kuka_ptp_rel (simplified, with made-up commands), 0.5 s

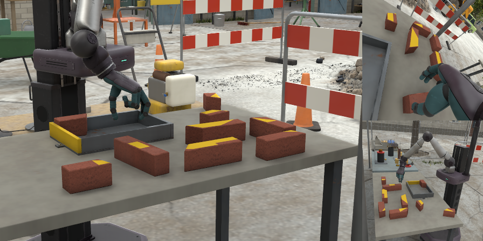R joints 34 47 -14 92 -119 -58 52, 487 -246 921, 0 0 -100, 73 68 0, 58, tips 15 10 124, 24 83 126, 6 83 126, -10 40 66, -22 39 59. Torso joints 735. Base. Camera 1632 -1463 1340, -60 76 -25, 79 62 0

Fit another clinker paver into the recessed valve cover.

PTP_REL {A1 0.31, A2 19.42, A3 0.50, A4 -35.28, A5 -10.67, A6 -20.47, A7 -2.01}
GRIP(58.0)
